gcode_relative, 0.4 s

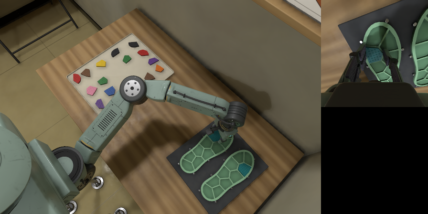R 765 -242 38, 0 0 -100, -37 -93 0, 46. Base. Camera 393 -278 962, 27 30 -91, 75 -66 0

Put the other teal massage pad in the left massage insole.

G91 G1 X0.8 Y0.0 Z0.0 A0.0 B0.0 C0.0 S60.5
